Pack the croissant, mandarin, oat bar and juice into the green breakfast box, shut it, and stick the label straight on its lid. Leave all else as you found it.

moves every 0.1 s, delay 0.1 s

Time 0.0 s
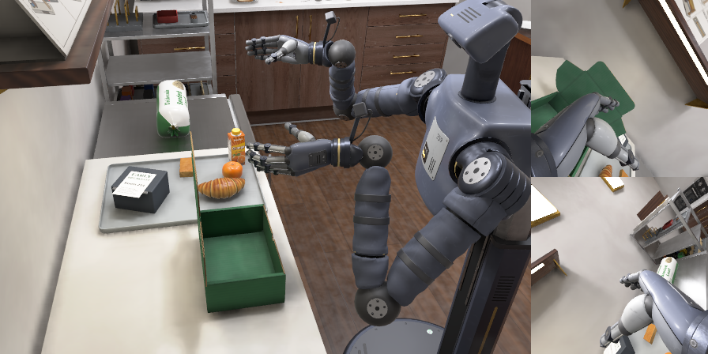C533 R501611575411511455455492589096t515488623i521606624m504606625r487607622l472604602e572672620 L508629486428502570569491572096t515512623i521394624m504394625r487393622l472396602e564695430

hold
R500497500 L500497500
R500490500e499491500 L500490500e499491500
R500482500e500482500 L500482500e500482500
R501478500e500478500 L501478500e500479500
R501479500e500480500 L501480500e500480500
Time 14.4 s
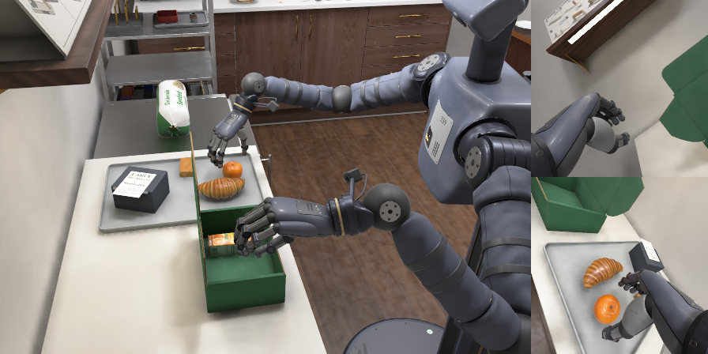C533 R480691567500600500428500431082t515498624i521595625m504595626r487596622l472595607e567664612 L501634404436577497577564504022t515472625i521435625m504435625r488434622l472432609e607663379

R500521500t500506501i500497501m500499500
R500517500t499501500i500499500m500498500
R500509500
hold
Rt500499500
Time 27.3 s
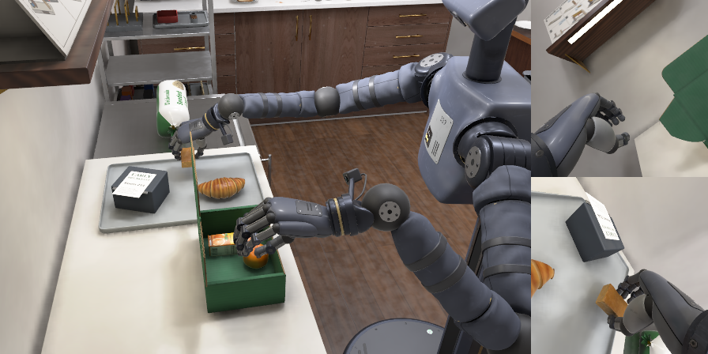C533 R447689570479593530405487473039t515518624i521572625m504573625r487568621l472569609e552658597 L500634404436577497577564504022t515472625i521435625m504435625r488434622l472432609e607663379

R525492455500476499500
R525491455499476500500
R526493455499476500500
R525493455500476500500
R525493455500476499500
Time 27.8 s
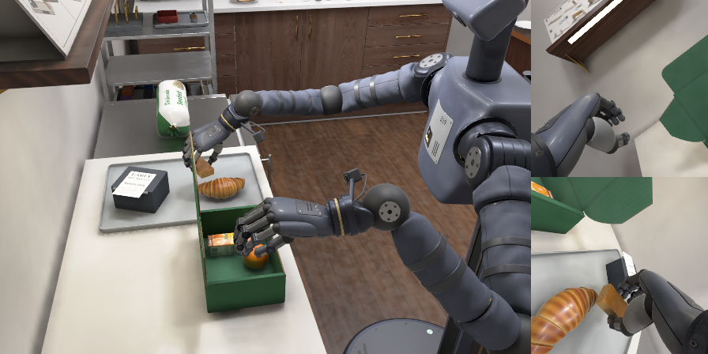C533 R461684545468593518425487435039t515518624i521572625m504573625r487568621l472569609e555659601 L500634404436577497577564504022t515472625i521435625m504435625r488434622l472432609e607663379

R525492455499476499500
R525492455499476500500
R525492456500476500500
R524492456500475500500
R523492455499475499500
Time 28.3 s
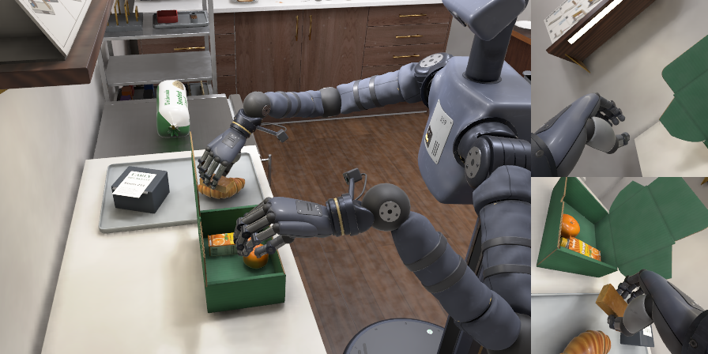C533 R475680520463593503462487408039t515518624i521572625m504573625r487568621l472569609e553659597 L500634404436577497577564504022t515472625i521435625m504435625r488434622l472432609e607663379

R520492454499476499500
R517491453500476500500
R512492453500476500500
R508495456500477500500
R504507470500485500500
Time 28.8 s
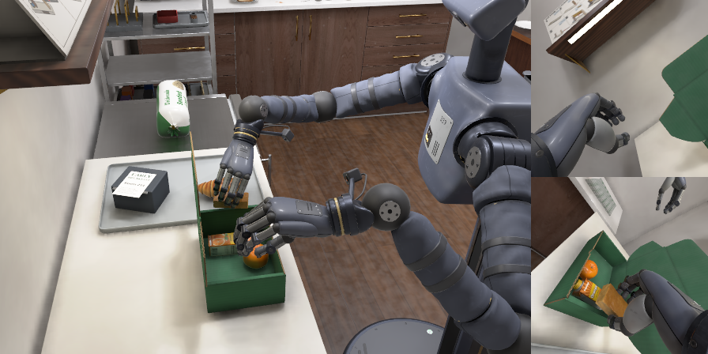C533 R486675494467593485508487401039t515518624i521572625m504573625r487568621l472569609e546656582 L501634404436577497577564504022t515472625i521435625m504435625r488434622l472432609e607663379

R502518486500493500500
R501515497
R500504500499499500500
hold
hold
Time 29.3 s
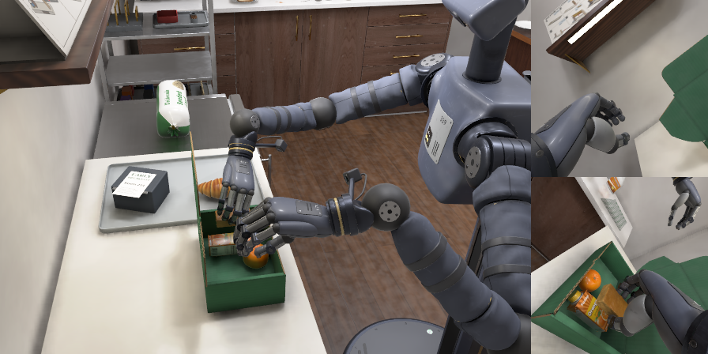C533 R487680485469593480523487404039t515518624i521572625m504573625r487568621l472569609e545657574 L500634404436577497577564504022t515472625i521435625m504435625r488434622l472432609e607663379

R500511500
R500522501
R501523501e504508502
R501519501
R501516500
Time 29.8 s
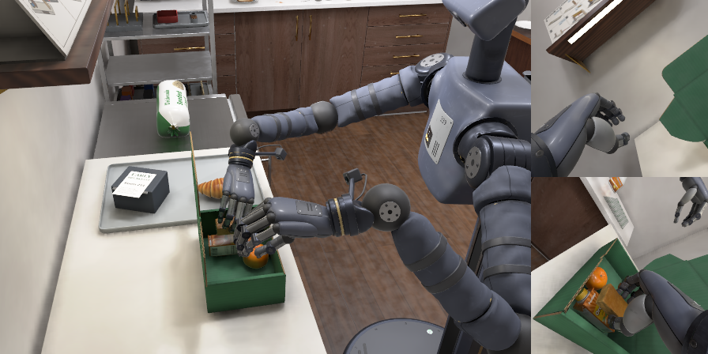C533 R487687485470593480523487404039t515518624i521572625m504573625r487568621l472569609e546660574 L500634404436577497577564504022t515472625i521435625m504435625r488434622l472432609e607663379

R501513499t500509499i500495499m500497499
R500507500t500503500i500498500m500499500
Rt500499500i500501500m500501500r500501500l500501500
Rt500498500i500502500m500502500r500503500l500503500
Rt500497500i500503500m500504500r500504500l500504500
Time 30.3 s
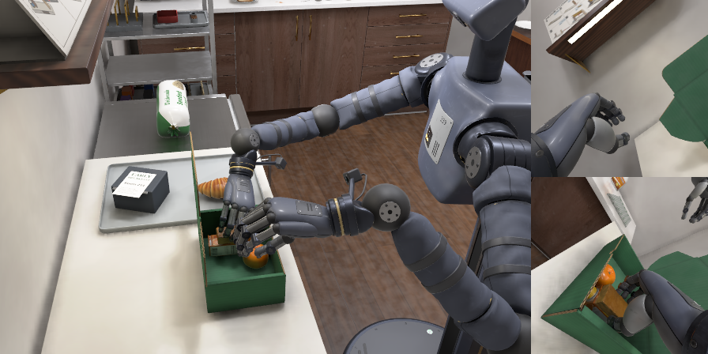C533 R487693485470593480523487404041t515517624i521573626m504573625r487568621l472569609e547662574 L500634404436577497577564504022t515472625i521435625m504435625r488434622l472432609e607663379

R500500500t500496500i500504500m500504500r500505500l500505500
Ri500506500m500505500r500510500l500511500
Rt500499500
Rr500506500
hold
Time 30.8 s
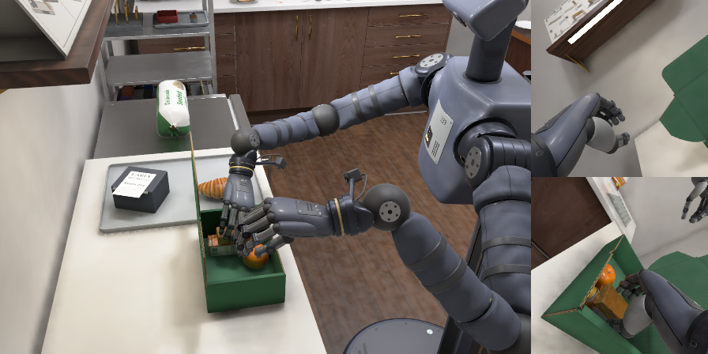C533 R487693485469593480523487404052t514513624i521580626m504580625r487578621l472581609e547662574 L500634404436577497577564504022t515472625i521435625m504435625r488434622l472432609e607663379

hold
hold
R500485500
R500471502t500497500i500503500m500504500r500504500l500504500
R498466510500500502500t500488500i500512500m500512500r500512500l501509499
R497470521500499503500t501485500i500515500m500515500r500515500l501511498
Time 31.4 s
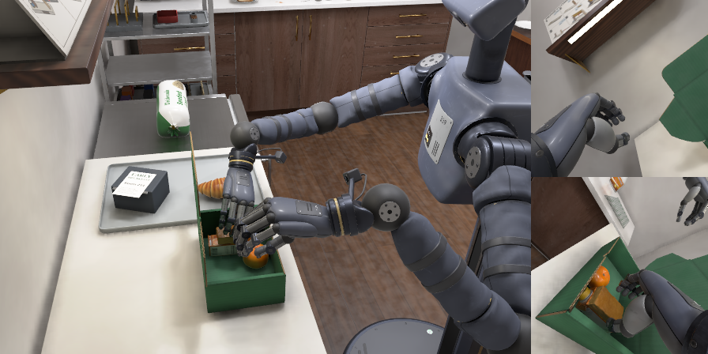C533 R487687485469593480523487404053t514513624i521581626m504581625r487581621l472583609e546659574 L500634404436577497577564504022t515472625i521435625m504435625r488434622l472432609e607663379

R494483536499498504500r500512500
R491496547498498506500l500504499
R490505551498498508500t500498500m500502500l499503499
R490507551498497508500
R491508550499497508500l500502499e516505531
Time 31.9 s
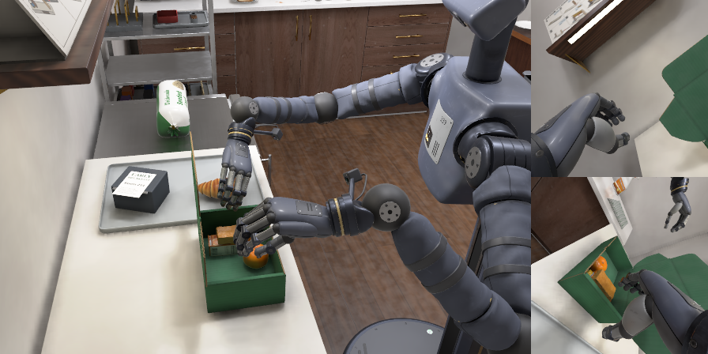C533 R483679505460589477527487405083t515498624i521596626m504596625r487597622l472596607e549659589 L500634404436577497577564504022t515472625i521435625m504435625r488434622l472432609e607663379

R492509550499497507500e516503529
R493509550499498506500
R493509550499499504500
R494508545499499503500
R495506536500499503500
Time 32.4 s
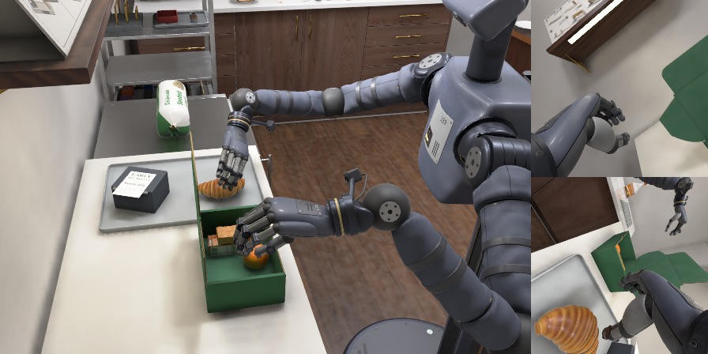C533 R478684533451583472533488406084t515497624i521596626m504596626r487597621l473596607e558662604 L501634404436577497576564504022t515472625i521435625m504435625r488434622l472432609e607663379

R498504520
R499501506
R500500500500500500500
hold
R499502500
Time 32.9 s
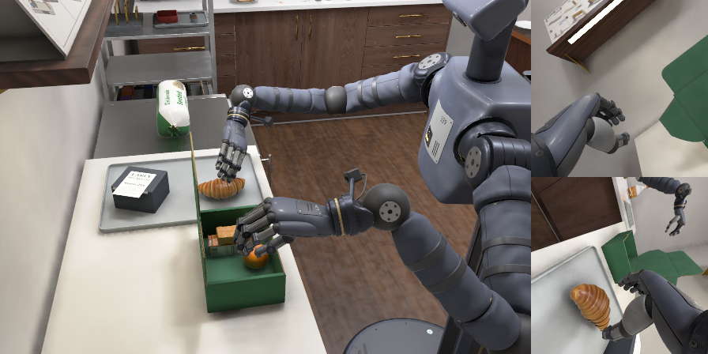C533 R476686543449581471535489407084t515497624i521596626m504596626r487597621l473596607e561662607 L501634404436577497577564504022t515472625i521435625m504435625r488434622l472432609e607663379

R497511499
R496522498t500504500i500496500m500496500r500496500l500497501
R495525497500499500500t500505500r500495500
R495523498t500501500i500501500m500500499
R496520498t500505500i500498500m500499500
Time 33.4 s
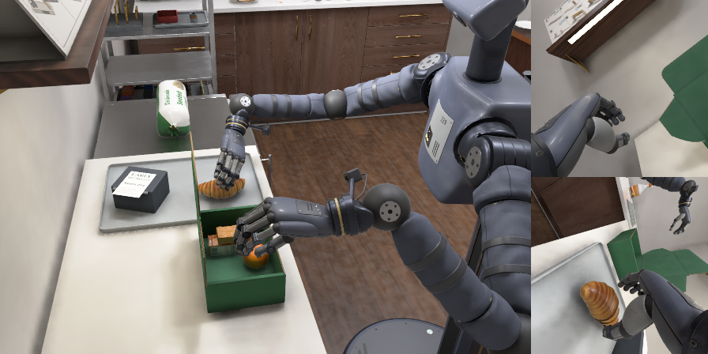C533 R475693542449581471535488407077t515501624i521593626m504593626r487594621l473591608e560665604 L501634404436577497577564504022t515472625i521435625m504435625r488434622l472432609e607663379

R497516499t500501500i500498500m500498500
R499509499t500504500i500498500m500498500l499504499
Rt500499500i500499500m500499500
R500500500
Rt500504500i500497500m500496500r500496500l500495501
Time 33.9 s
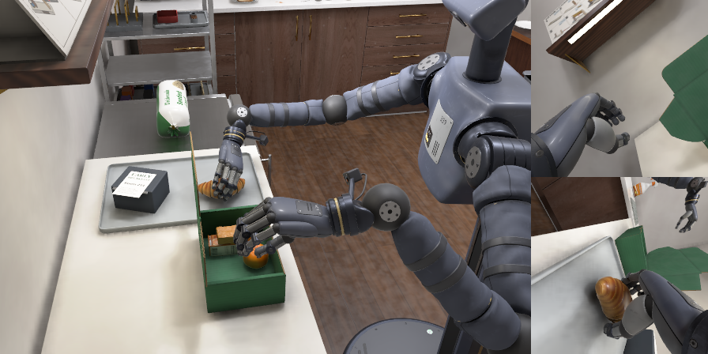C533 R473700541449581470536488407073t515504624i521592626m504592625r487592621l473592608e560667601 L500634404436577497577564504022t515472625i521435625m504435625r488434622l472432609e607663379

Ri500496500m500495500r500495500l500495501
Ri500496500m500495500r500495500l500495500
Rt500504500i500496500m500495500r500495500l499500499
Rt500504500i500496500m500495500r500495500l499502499
Rt500504500i500496500m500495500r500495500l499503498
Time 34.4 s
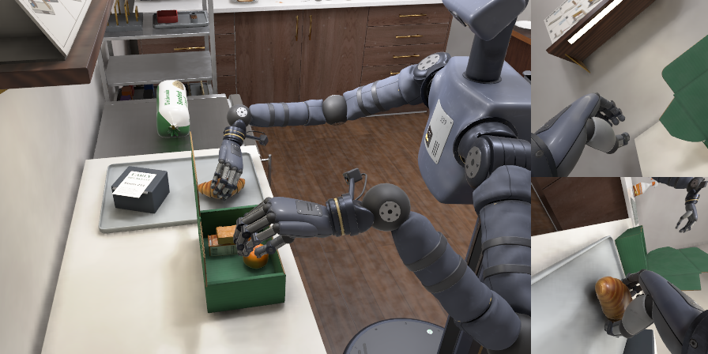C533 R473700541449581471536488407063t515508625i521587626m504586625r487586621l474583611e560667601 L500634404436577497577564504022t515472625i521435625m504435625r488434622l472432609e607663379

Rt500504500i500495500m500495500r500495500l499504498
Rt500499500m500501500r500495500l499504498
Rt500504500i500499500m500499500r500497500l499498498
Rt500508500i500499500
hold
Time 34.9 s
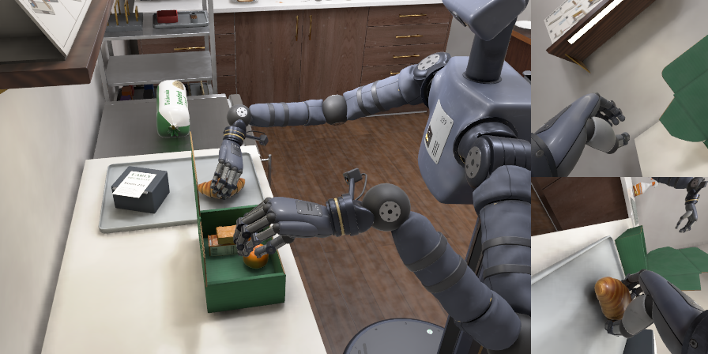C533 R473700541449581471536488407059t515509625i521582626m504583625r487579621l473583611e560667601 L500634404436577497577564504022t515472625i521435625m504435625r488434622l472432609e607663379

Rt500508500i500496500m500497500r500499500l499499499
hold
Rt500506499m500496499r500498500l500499500
hold
R500498500
R500486500e498492505
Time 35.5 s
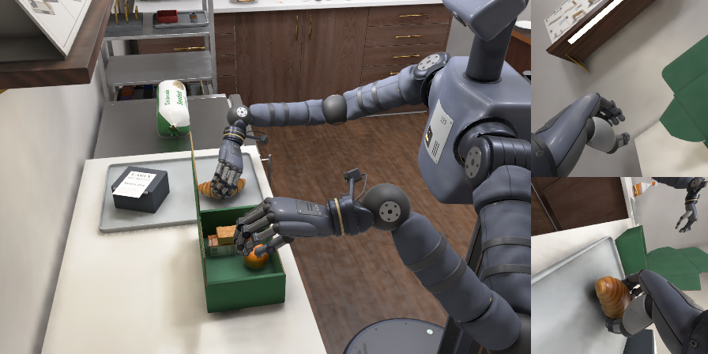C533 R473700541449581471536488407055t515512624i521582626m504582625r487577622l472579609e560667601 L500634404436577497577564504022t515472625i521435625m504435625r488434622l472432609e607663379

R501472498
R503466488t500507500i500495500m500496500r500499500l500499500
R507468475500501500500
R509473463500502500500
R511480456
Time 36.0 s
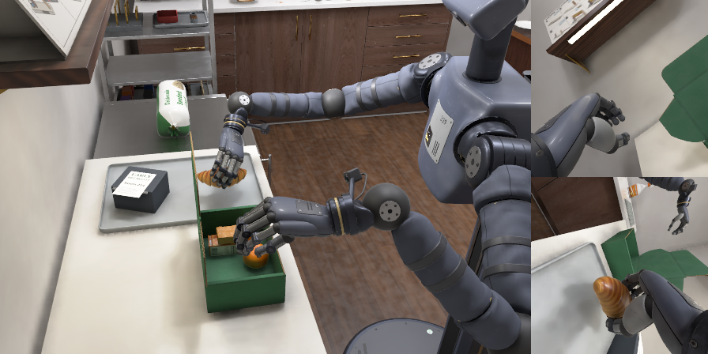C533 R475687536449581471535489407053t516513624i521581626m504580625r487576622l472578609e558662603 L501634404436577497577564504022t515472625i521435625m504435625r488434622l472432609e607663379

R512483452500501500500
R512484452500502500500
R512485451e488496482
R511488451499501500500e487495479
R510490451499502500500t500508499i499496499m500496499r500498500l500498500
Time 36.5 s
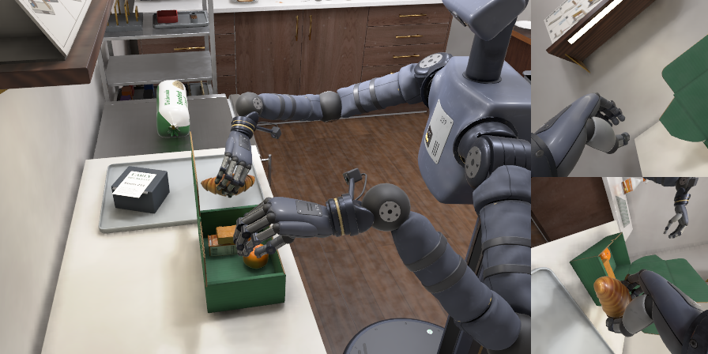C533 R481678510448581473532489406051t516514625i521580626m504580625r487576622l472578609e553661595 L501634404436577497577564504022t515472625i521435625m504435625r488434622l472432609e607663379

R510492450
R509494449500501500500
R508496449500501500500
R508497449500502500500
R507498450
